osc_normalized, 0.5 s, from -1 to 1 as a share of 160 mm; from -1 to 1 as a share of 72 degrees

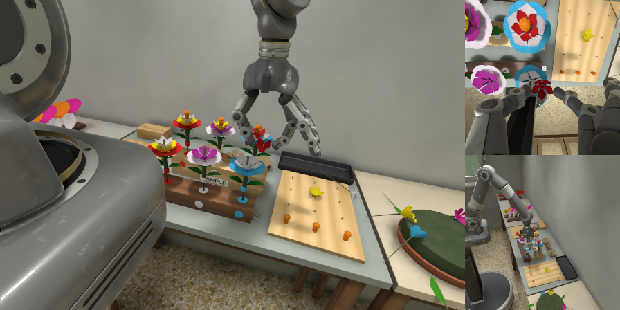R 460 -164 235, 1 -4 -100, -4 -100 4, 41, tips 0 -33 176, 30 115 164, 0 31 178, -30 115 164. Base. Camera -23 -204 451, 85 19 -49, 27 -96 8

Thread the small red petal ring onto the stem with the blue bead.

[-0.057, 0.160, -0.051, 0.000, 0.000, 0.000, 0.65, 0.000, 0.000, 0.000, 0.000, 0.000, 0.000, 0.000, 0.000, 0.000, 0.000, 0.000, 0.000, 0.000, 0.000, 0.000]
